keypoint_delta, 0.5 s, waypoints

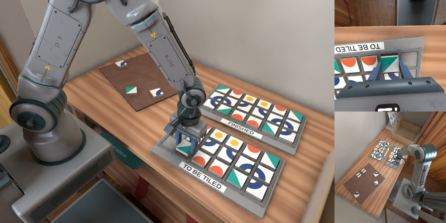R 61 591 482, -1 100 -1, -81 -1 59, 47. Base. Camera 1456, 0 67 74, 100 0 0

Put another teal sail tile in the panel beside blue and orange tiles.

R500515500512500491488500509 B500500500
